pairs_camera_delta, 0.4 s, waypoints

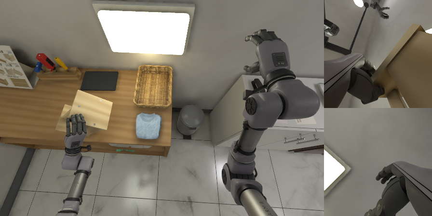R 293 -183 476, 4 -40 92, -9 -91 -39, 78, tips 15 1 125, 25 93 125, 5 94 125, -15 94 122, -38 93 108. L -389 43 656, -19 -97 17, -71 26 66, 8, tips 15 -35 124, 21 -58 125, 5 -59 125, -12 -59 122, -30 -58 109. Base. Head 0 66. Camera 1682, 0 -41 -91

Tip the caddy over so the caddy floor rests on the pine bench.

R: position x=+0 y=+1 z=-1 rotation rx=+0.0 ry=-0.1 rz=+0.0 grip=+1 thumb thumb_x=-1 thumb_y=+0 thumb_z=+0 index index_x=+0 index_y=+0 index_z=+0 middle middle_x=+0 middle_y=+0 middle_z=+0 ring ring_x=+0 ring_y=+1 ring_z=+0 little little_x=+0 little_y=+0 little_z=+0 | L: position x=+90 y=+25 z=+32 rotation rx=+1.1 ry=-16.6 rz=+8.0 grip=-8 thumb thumb_x=+7 thumb_y=-44 thumb_z=-26 index index_x=-2 index_y=+23 index_z=-11 middle middle_x=+0 middle_y=+15 middle_z=-7 ring ring_x=+1 ring_y=+6 ring_z=-2 little little_x=+0 little_y=+4 little_z=-1 | base forward=+0 left=+0 turn_left=+0.0 | head pan=-0.8 tilt=+0.0
